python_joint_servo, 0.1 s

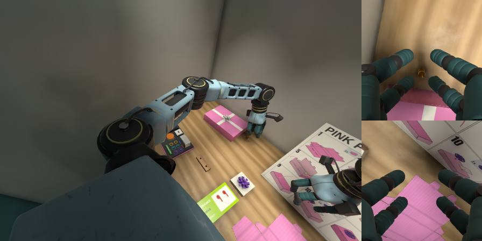R joints 82 25 -82 92 -97 94 -63, 478 -56 116, 0 0 -100, 64 -76 0, 36, tips 19 -26 131, 19 26 131, -19 26 131, -19 -26 131. L joints 84 33 -93 55 104 -72 33, 621 209 69, 7 -29 -95, -97 -25 0, 18, tips 19 17 131, 19 -17 131, -19 -17 131, -19 16 131. Torso joints 642. Base. Head 60 46. Camera 95 70 563, 35 60 -72, 86 -51 0
right.servo_j([1.431, 0.428, -1.436, 1.608, -1.700, 1.649, -1.105])
right.gripper.move(0.036)
right.move_thumb(0.019, -0.026, 0.131)
right.move_index(0.019, 0.026, 0.131)
right.move_middle(-0.019, 0.026, 0.131)
right.move_ring(-0.019, -0.026, 0.131)
left.servo_j([1.470, 0.577, -1.625, 0.967, 1.816, -1.258, 0.584])
left.gripper.move(0.018)
left.move_thumb(0.019, 0.017, 0.131)
left.move_index(0.019, -0.017, 0.131)
left.move_middle(-0.019, -0.017, 0.131)
left.move_ring(-0.019, 0.016, 0.131)
torso.move(0.642)
base.move(0.000, 0.000, 0.000)
head.move(1.041, 0.804)

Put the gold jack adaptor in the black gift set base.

left.servo_j([1.452, 0.571, -1.625, 0.954, 1.813, -1.241, 0.573])
left.gripper.move(0.022)
left.move_thumb(0.019, 0.019, 0.131)
left.move_index(0.019, -0.020, 0.131)
left.move_middle(-0.019, -0.020, 0.131)
left.move_ring(-0.019, 0.019, 0.131)
head.move(1.038, 0.804)
